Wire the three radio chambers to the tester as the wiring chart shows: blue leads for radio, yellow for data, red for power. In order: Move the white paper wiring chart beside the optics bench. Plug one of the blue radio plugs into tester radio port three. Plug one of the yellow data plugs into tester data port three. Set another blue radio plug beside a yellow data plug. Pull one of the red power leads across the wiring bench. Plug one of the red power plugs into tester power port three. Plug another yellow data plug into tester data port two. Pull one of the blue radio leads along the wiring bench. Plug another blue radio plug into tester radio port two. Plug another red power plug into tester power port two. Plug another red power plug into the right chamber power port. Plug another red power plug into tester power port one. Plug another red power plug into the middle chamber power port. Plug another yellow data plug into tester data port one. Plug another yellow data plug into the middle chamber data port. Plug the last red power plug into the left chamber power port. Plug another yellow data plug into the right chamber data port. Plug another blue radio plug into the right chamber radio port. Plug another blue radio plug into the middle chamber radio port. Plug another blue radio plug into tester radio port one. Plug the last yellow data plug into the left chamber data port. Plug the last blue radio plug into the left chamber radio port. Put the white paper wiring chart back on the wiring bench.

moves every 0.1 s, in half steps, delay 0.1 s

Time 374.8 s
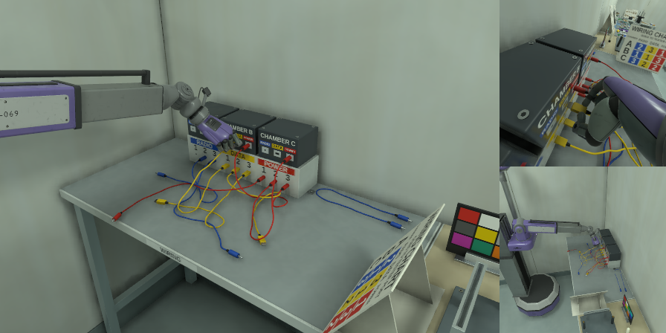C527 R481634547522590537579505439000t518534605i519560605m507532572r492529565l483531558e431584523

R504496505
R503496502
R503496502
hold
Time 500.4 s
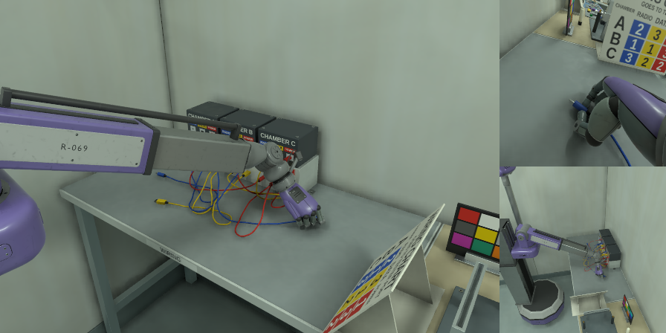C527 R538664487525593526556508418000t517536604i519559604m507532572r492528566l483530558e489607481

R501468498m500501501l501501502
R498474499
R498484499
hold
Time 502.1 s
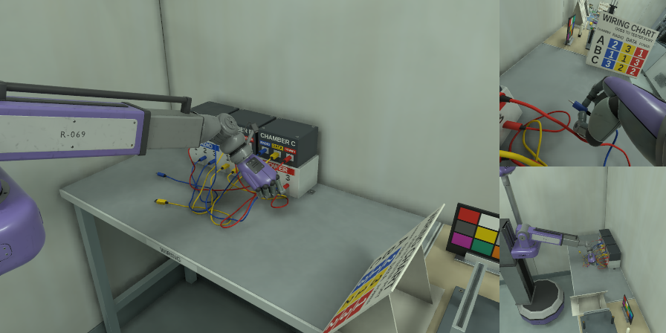C527 R506644493525593526565504424000t517536604i519559604m507533572r492529565l483531558e456590481

R389478521498490499500t501508496m500500498
R389480523498490499500i501492496
R390482526498490499500l501500500
R392484527498492499500
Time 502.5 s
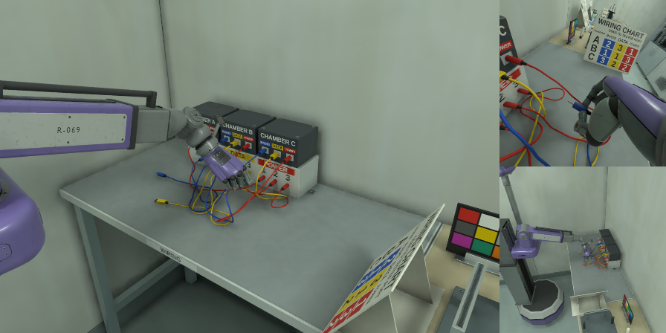C527 R484640498525593526570501428000t516536604i519559604m507533570r492529564l483531557e436586482

R396486532498490499500
R405488540498490499500
R414494552
R422500565500500500500
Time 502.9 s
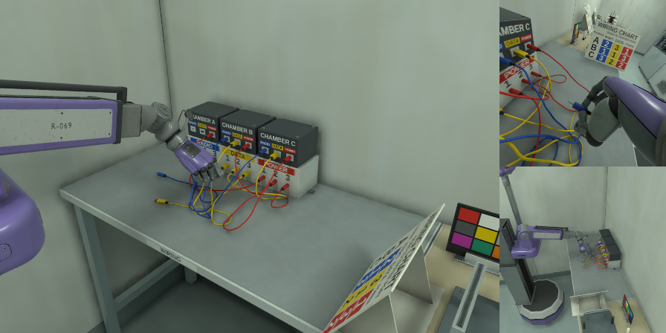C527 R465637506525593526574499432000t516537604i519559604m507533570r492529564l483531557e420585487

R428504575501502498500
R428506582501502498500
R427508584503502499500
R428512587503502499500
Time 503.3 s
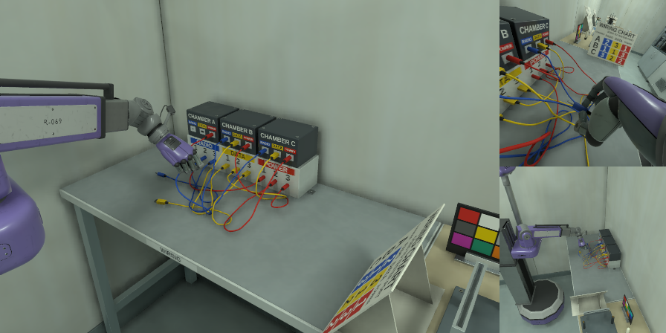C527 R449639523528592526572498431000t516537604i519559604m507533570r492529564l483531557e408587501

R431518589
R435522589501498498500
R441528588t502506497
R444532590501496498500t502507496
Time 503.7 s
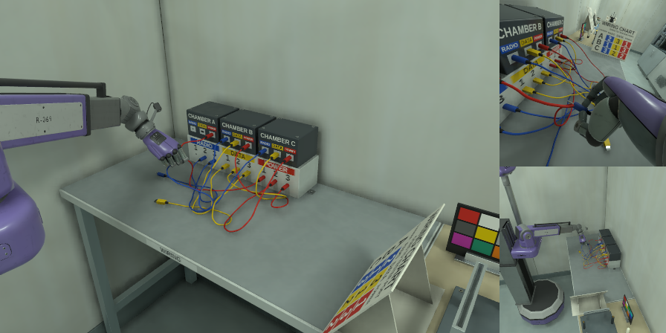C527 R439643539529592527572497431000t517536604i519559604m507533570r492529564l483531557e398592518

R455538592502494501500
R467544595502490501500t501506497i501493496
R487548593501486503500t502507496i502492495
R507550591501482503500t502508496i502491495
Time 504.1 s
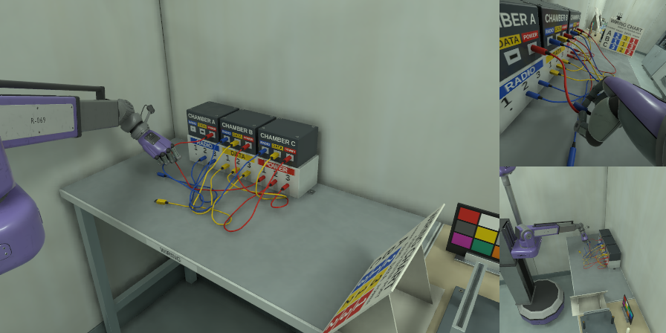C527 R432652557527592528576497435000t517537604i519559604m507533570r492529564l483531557e392600535

R523544580502480504500
R533534565502480504500
R531522545501482503500
R523512531501486503500
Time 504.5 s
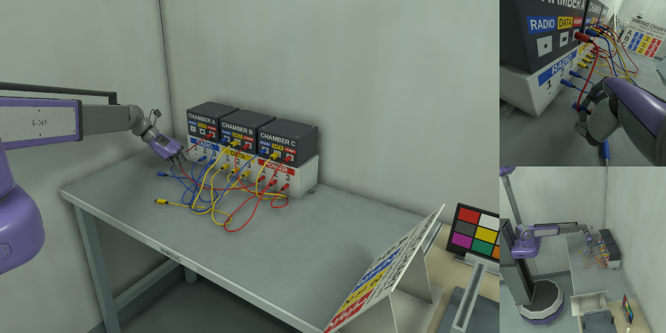C527 R437659571522592531584499445000t517537604i519559604m507533570r492529564l483531557e398606544

R514506516501492503500
R509502508501494503500t501506497i500494496r500500498
Rt501503499i500496498r500500499
Rm500500502l501500502
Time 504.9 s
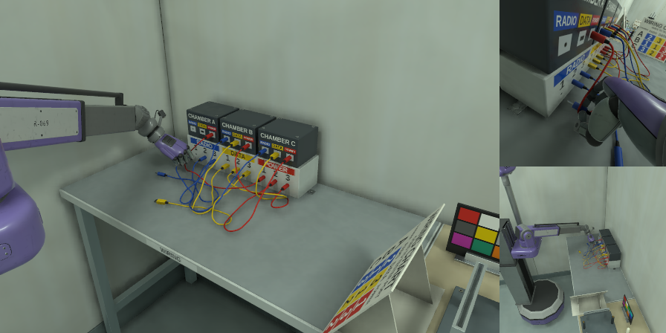C527 R439660574519593532586500449000t517537604i519559604m507533570r492529564l483531556e400607545

Rr499501500l501500503
Rm500500503r499501501
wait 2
R500498500
hold
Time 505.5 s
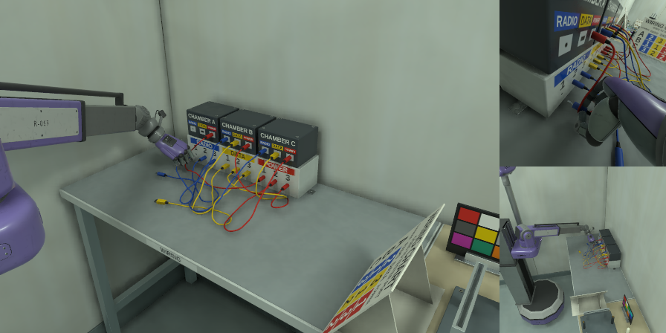C527 R439660574519593532586500449000t517536604i519559604m507533573r492529566l483531558e400607545

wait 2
R503498502503508499500
R509498505504514498500
R511498509505518496500
R511496509505516496500
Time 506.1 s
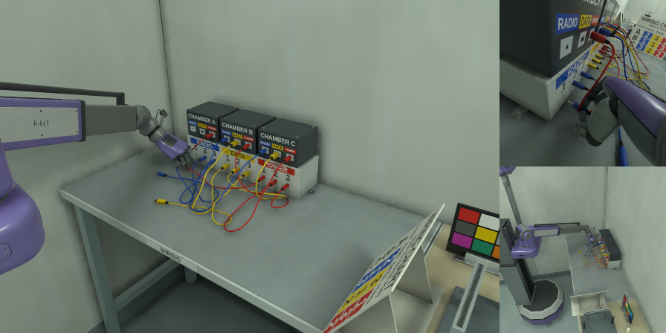C527 R440660575522592533582500443000t517536604i519559604m507533573r492529566l483531558e400607548

R509496508504512498500
R506498506
R504498505
R502498504
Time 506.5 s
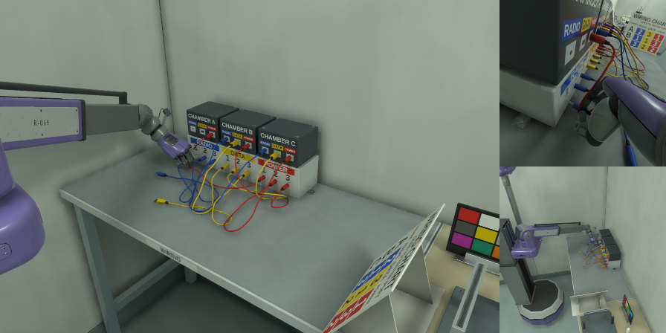C527 R442660577525591533579500439000t517536604i519559604m507533573r492529566l483531558e401608551

R502498504
hold
R503498499t501504498i501494497l501500502
R504498498t501505498m500500499r500500498l501500501
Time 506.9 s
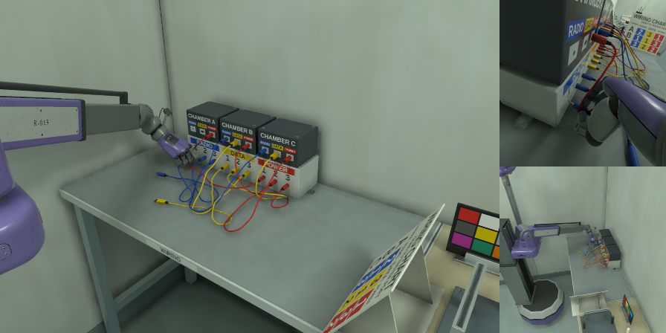C527 R442660577525591533579500439000t517536604i519559604m507533573r492529566l483531559e401608551

R503498499t501506497i501493496m500500498r500500497l501500500
R501498503t502507497i502492496l500500499
R502498504t502508496i502492495m500500498
Ri502491495
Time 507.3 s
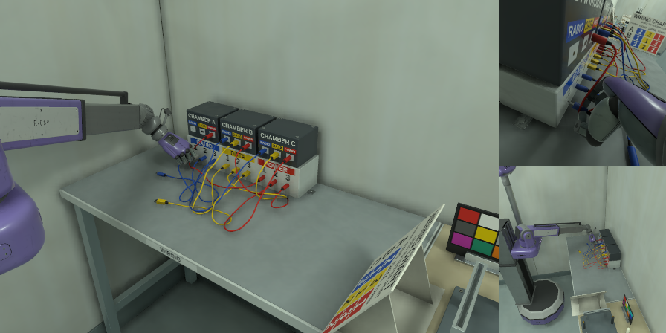C527 R442660577525591533579500439000t516536604i519558604m507533571r492529565l483531557e401608552

R505498503r500500498l501500500
hold
hold
hold
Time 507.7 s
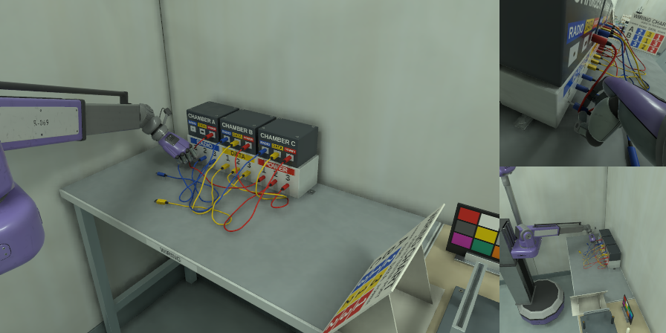C527 R442660577525591533579500439000t516536604i520558603m507533570r492529564l483531557e402608552

hold
R499500497
R495500492
R495500492
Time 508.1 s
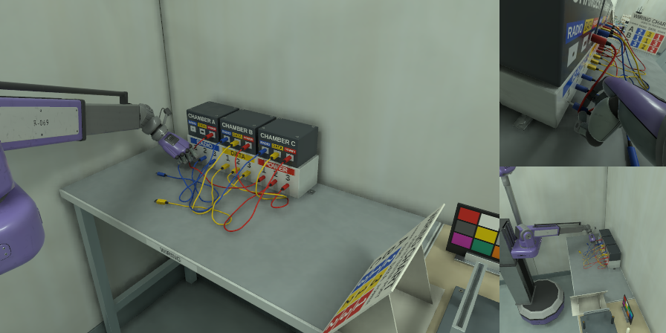C527 R442660577525591533579500439000t517536604i520558603m507533570r492529564l483531557e401608551

R496498495i501493496m500500499
Rt501505497i500495498
Rt501504498i500496498m500500501l501500501
Rm500500503r499500500l501500502
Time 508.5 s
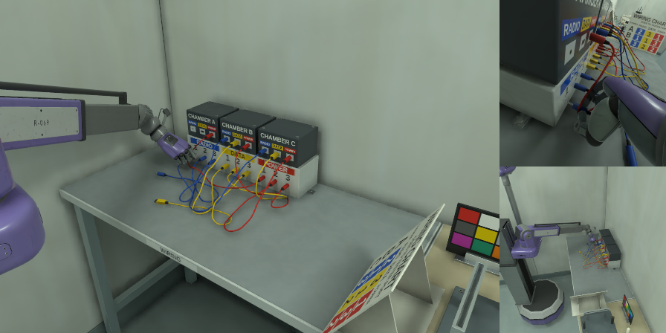C527 R441660576525591533579500439000t517536604i519558604m507533570r492529564l483531557e401608551

Rl501500503
Rr499500501
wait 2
R499494497
R498492499500498500500
R500492500
